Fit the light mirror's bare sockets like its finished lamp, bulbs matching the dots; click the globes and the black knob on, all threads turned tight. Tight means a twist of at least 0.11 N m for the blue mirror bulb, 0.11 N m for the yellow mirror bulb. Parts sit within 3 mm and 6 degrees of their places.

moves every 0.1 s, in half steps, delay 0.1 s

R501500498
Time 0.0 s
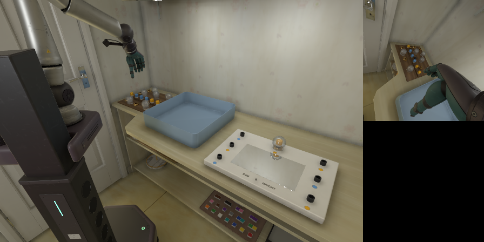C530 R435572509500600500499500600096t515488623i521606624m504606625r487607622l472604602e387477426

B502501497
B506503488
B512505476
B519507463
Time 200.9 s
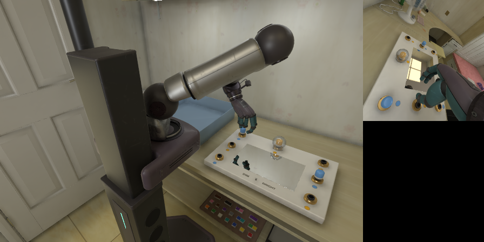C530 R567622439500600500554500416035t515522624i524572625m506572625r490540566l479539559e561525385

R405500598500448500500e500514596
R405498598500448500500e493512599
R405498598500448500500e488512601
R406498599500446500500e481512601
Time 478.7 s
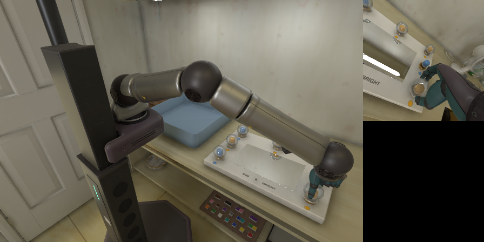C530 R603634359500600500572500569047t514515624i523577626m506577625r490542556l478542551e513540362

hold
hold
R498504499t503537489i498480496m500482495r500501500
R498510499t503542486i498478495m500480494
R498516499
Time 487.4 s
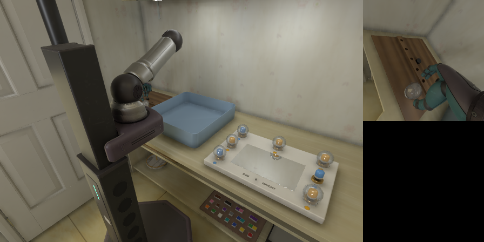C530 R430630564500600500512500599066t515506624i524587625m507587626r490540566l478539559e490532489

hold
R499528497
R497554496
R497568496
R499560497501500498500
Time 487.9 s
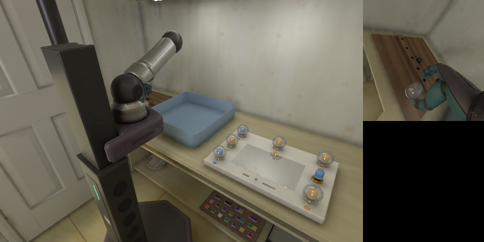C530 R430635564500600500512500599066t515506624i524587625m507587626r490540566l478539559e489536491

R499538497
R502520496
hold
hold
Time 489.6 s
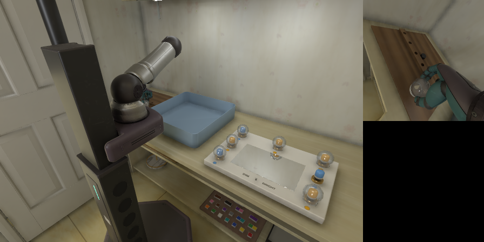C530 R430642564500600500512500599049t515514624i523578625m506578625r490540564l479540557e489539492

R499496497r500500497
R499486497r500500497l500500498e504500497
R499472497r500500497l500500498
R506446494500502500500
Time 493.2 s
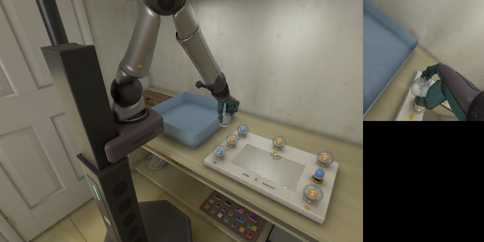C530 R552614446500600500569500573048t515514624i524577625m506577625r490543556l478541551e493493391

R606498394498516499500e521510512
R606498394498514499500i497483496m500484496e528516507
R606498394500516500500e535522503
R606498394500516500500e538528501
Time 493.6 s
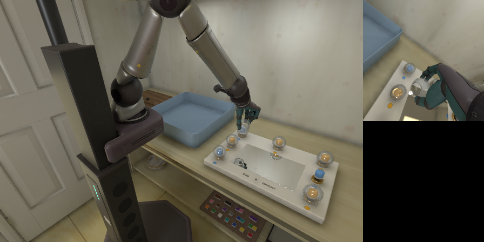C530 R570614429500600500574500567048t515514624i523577625m506577625r490543556l478541551e497495392

R606498394500516500500e542534498
R606498394498514499500e546540496
R606500394498514499500e549544495
R606500394499516497500e552550492
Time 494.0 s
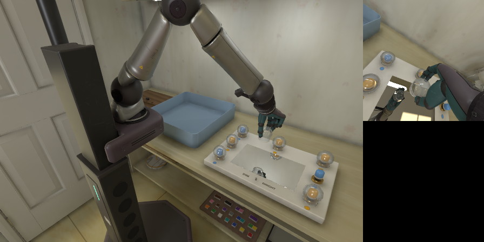C530 R585614414500600500579500561048t515514624i523577625m506577625r490543556l478541551e502499392

R605498396499516497500e553556491
R605500396499516497500
R605502396500516500500
R604508398500516500500
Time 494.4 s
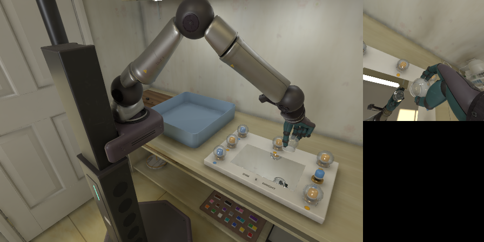C530 R602614397500600500584500554048t515514624i523577625m506577625r490543556l478541551e511507390

R602516401498514499500
R586524415498512499500
R562534438499510497500
R536534463
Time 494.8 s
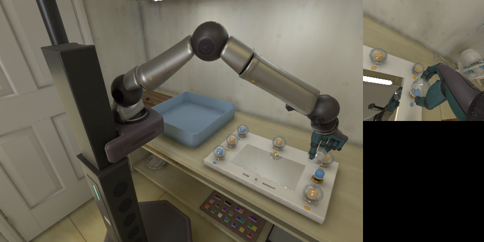C530 R619618381499600500588500547048t515514624i523577625m506577625r490543556l478541551e522525388

R517524482
hold
hold
hold
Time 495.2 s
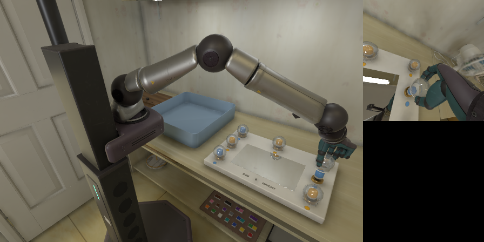C530 R622621379500600500589500546048t515514624i523577625m506577625r490543556l478541551e523529387

R498498499500500500500
hold
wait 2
R497512501
R496528500
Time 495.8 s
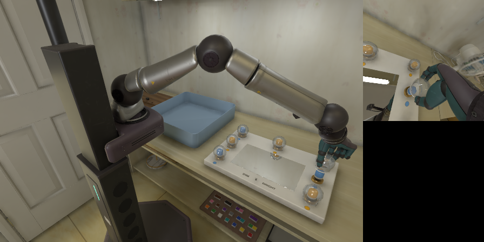C530 R622621379500600500589500546048t515514624i523577625m506577625r490543556l478541551e524529386

R496550500
R497560501
R497548501
R497528501500500500500
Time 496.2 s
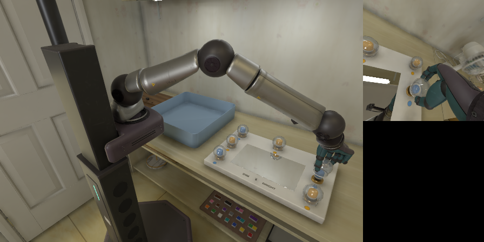C530 R621629379500600500589500546048t515514624i523577625m506577625r490543556l478541551e525534385

hold
hold
hold
hold
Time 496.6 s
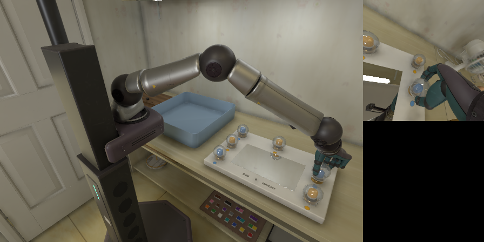C530 R621632379500600500589500546048t515514624i523577625m506577625r490543556l478541551e525535385

hold
hold
R496498503
hold
R496498503
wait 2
R498502499
R498508499
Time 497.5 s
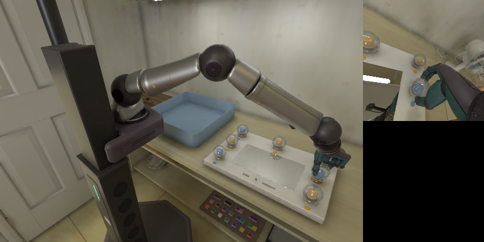C530 R621632379500600500589500546048t515514624i523577625m506577625r490543556l478541551e525535385

R498512499
R498512499
R498508499
hold
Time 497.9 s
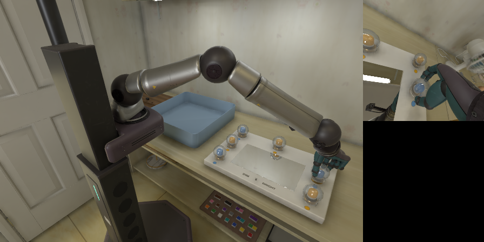C530 R621634379500600500589500546048t515514624i523577625m506577625r490543556l478541551e526536385

hold
hold
hold
R496504500t503541487i498479496m499481495
R496510500t503543486i498478495m499480494
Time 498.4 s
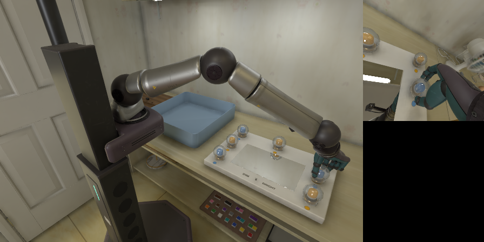C530 R621634379500600500589500546048t515514624i523577625m506577625r490543556l478541551e526537385

R496516500
R497520501m500479494
R497522501
R497528501
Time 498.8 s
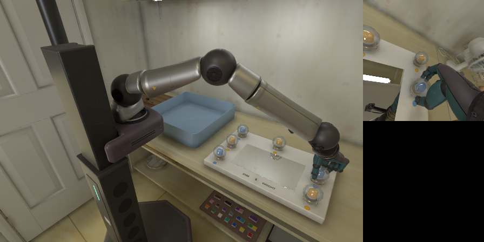C530 R621636379500600500589500546048t514515624i523578625m506577626r490543556l478541551e526538384

R497528501
Rt505543486m500478492
hold
hold
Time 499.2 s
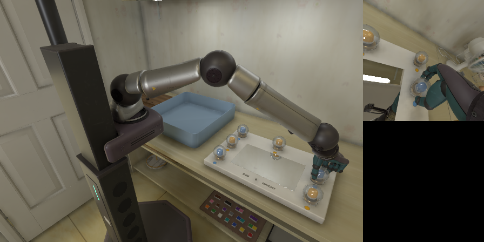C530 R621637379501600500589499546048t515514624i524577625m506576625r490543556l478541551e526539384

hold
R496516500
R496506500
R496500500
R496496500
R496494500
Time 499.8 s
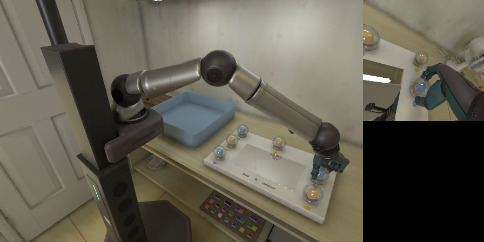C530 R621636379500600500589500546048t515514624i524577625m506577625r490543556l478541551e526539385

R496492500
hold
hold
hold
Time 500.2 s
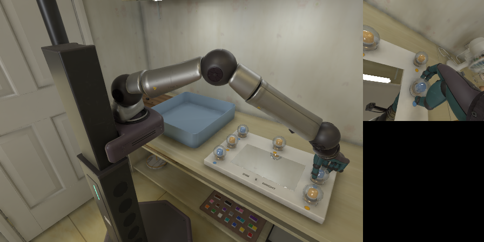C530 R621636379500600500589500546047t515515624i524577625m506577625r490543556l478541551e526538385

Rt502523496i499489498m500489497
R496494500500498500500t500499500i500499500m500499500
R496492500t500498500i500502500m500502500
R496488500500500500500t500496500i500504500m500503500
R496468500t500490499i500509500m500509499r500499502l500499502
R496448503t500492500i500509500m500509499r500497503l500499504
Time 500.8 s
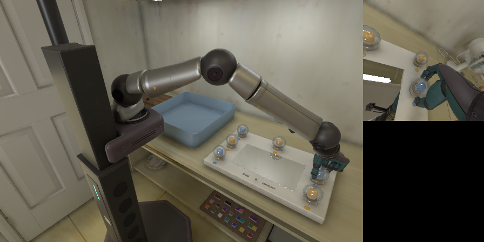C530 R621635379500600500589500546055t515511624i524581625m506581626r490543556l478541551e526537384

R489432512500498500500t500497500i500503500m500504500r500499505l500499503
R476428528500496500500r500499503l501498503
R449438554500490500500t501502500r500500502l501498503
R425454582500482500500r500500502l501499503e460410519
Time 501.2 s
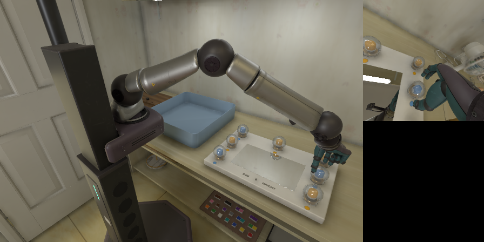C530 R620626380500600500588500547067t514505624i524587625m506587625r490541561l478540555e524530386

R407470602500478500500t500501500r500500502e454410518
R400482611500474500500t500501500r500500502l500500502e453420515
R396490614500474500500r500500502e455430512
R395494616502474501500r500500502e457440511
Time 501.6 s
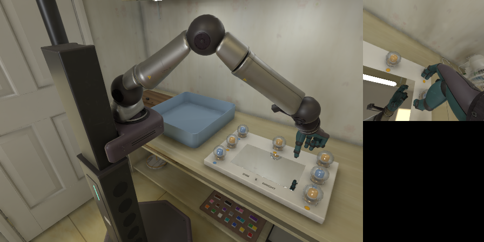C530 R607621395500600500583500556065t515506624i524587625m506587625r490541563l479539558e517516388

R394496617502474501500r500500502
R394498617500474500500
R394498617500474500500
R393498615500474500500
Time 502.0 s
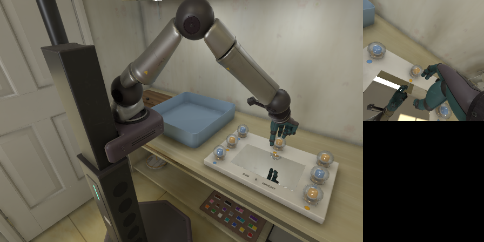C530 R591620413500600500574500567065t515507624i524587625m506587625r490541565l478538559e510507390

R393498615500474500500
R393498615500474500500
R394498617502474501500
R394498617502474501500
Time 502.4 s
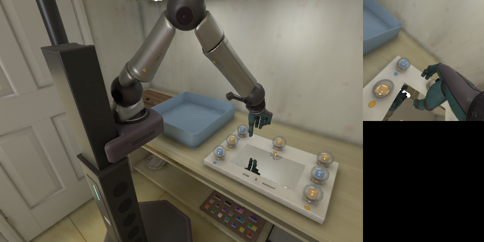C530 R575620432501600500564500577065t515507624i524587625m506587625r490541566l478538559e505501391

R394498617502474501500
R395498616500472500500
R395498616500472500500
R395500616500474500500
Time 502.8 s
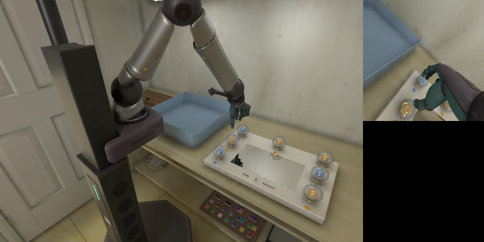C530 R558620451500600500552500585065t515507624i524587625m506587625r490541566l478538559e503499393

R395500616500474500500
R395500616500474500500
R395498616500474500500
R395498616502474501500
